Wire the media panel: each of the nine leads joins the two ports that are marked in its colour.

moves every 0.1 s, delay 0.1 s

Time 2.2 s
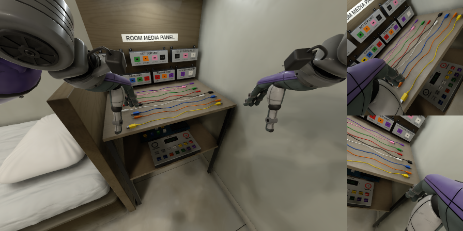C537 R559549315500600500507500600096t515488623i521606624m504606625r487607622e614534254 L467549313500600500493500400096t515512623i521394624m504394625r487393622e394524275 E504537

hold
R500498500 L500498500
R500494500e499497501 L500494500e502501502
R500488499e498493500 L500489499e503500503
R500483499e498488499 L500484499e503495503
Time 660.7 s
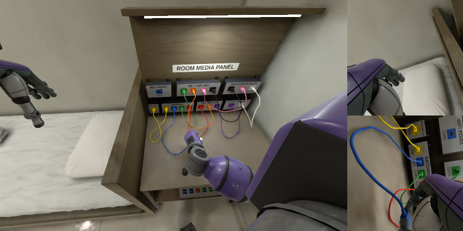C546 R526631331551572546444487582004t518533607i518559609m507545562r490543555e584598258 L419548302500600500545500411096t515512623i521394624m504394625r487393622e385538233 E473546

R471489515501480500500t504529478i507472476
R472486518501479500500
R473484519500480499500e506487531
R474483520500480499500
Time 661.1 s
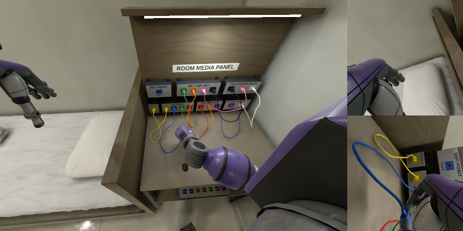C546 R516627338539571558426487566004t518533607i518559609m507545563r490543555e585596265 L419548302500600500545500411096t515512623i521394624m504394625r487393622e385538233 E473546

R474481522500480499500
R475479523499480499500
R475477524499480499500
R473475527499480500500
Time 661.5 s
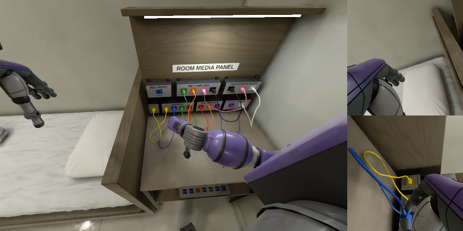C546 R503618348521571567409489539004t518534607i518559609m507545563r490543555e586588282 L419548302500600500545500411096t515512623i521394624m504394625r487393622e385538233 E473546

R471474530498480500500
R470472533498480499500
R470470535498481499500
R471470536498483499500
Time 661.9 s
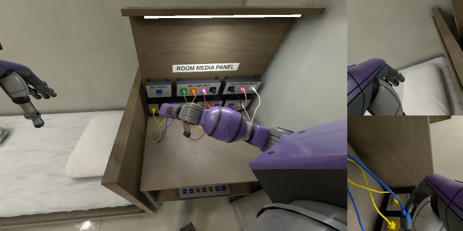C546 R490607361503572569401491513004t518534607i518559609m507545563r490543555e581577298 L419548302500600500545500411096t515512623i521394624m504394625r487393622e385538233 E473546

R474473534498485500500
R479477531499487500500
R485484527499491500500
R490490521
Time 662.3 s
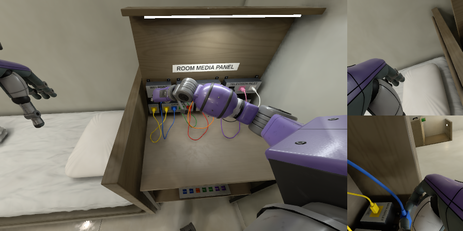C546 R482598373492573568400493497004t518534607i518559609m507545563r490543555e575570307 L419548302500600500545500411096t515512623i521394624m504394625r487393622e385538233 E473546

R494496513
R498498506t503525482i506474480
Rt502521486i505477484m500501498r500501499
R500500500500500501500t501517489i504481487
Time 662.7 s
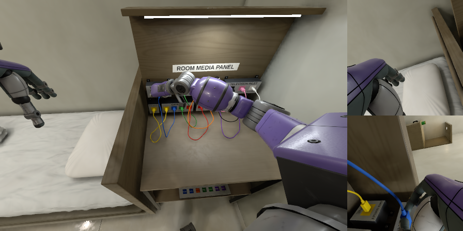C546 R479596378491574567400492495004t518533607i518559609m507545562r490543555e571568311 L419548302500600500545500411096t515512623i521394624m504394625r487393622e385538233 E473546

R500500500t500514492i503484490
Rm500500501
hold
Rt502514492m500499501r500499501
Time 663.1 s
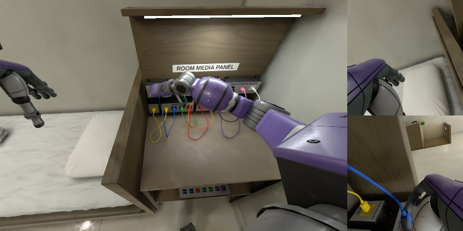C546 R479596378490574567401492495004t516533607i519559609m507546561r490544554e571568310 L419548302500600500545500411096t515512623i521394624m504394625r487393622e385538233 E473546

hold
hold
R499500501499499502500
R499499503499498505500
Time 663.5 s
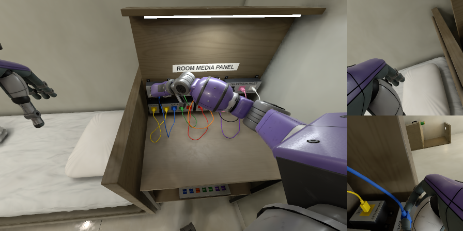C546 R479596378489574567401491494004t516533607i519559609m507545562r490543555e571568310 L419548302500600500545500411096t515512623i521394624m504394625r487393622e385538233 E473546

R499499504
R500500503
R499500502
hold
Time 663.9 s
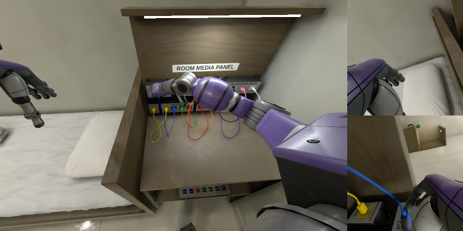C546 R479596379486574566401487493004t516533607i519559609m507545562r490543555e571568310 L419548302500600500545500411096t515512623i521394624m504394625r487393622e385538233 E473546

hold
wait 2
R501500500499499501500
R501500502
R500500504
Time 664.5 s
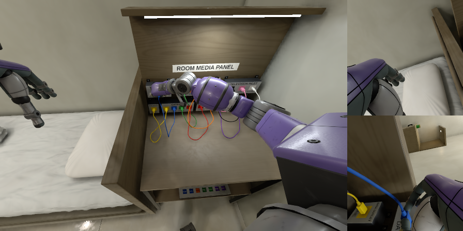C546 R479596379485574565401486492004t516533607i519559609m507545562r490543555e571567311 L419548302500600500545500411096t515512623i521394624m504394625r487393622e385538233 E473546

R499499505
R499499504
R500500503
Rt503517490i503481487m500500501
